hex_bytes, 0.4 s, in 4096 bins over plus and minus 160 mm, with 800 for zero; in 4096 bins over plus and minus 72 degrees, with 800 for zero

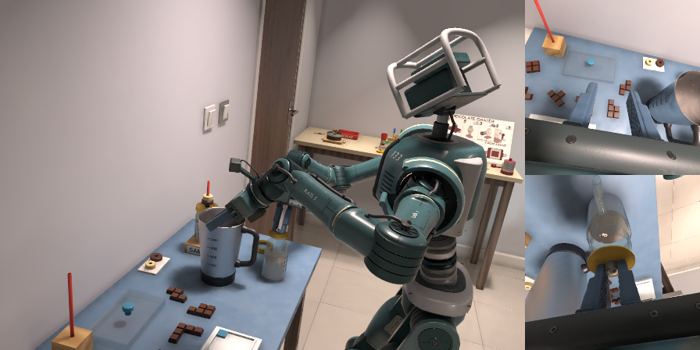R 106 585 1225, -18 91 -37, 90 0 -44, 15. L -63 453 960, -69 69 23, 31 0 95, 40. Base. Camera 745, 3 33 94, 100 -10 0

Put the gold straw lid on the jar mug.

8317FD86C800800800E60800800800800800800A3A800800800
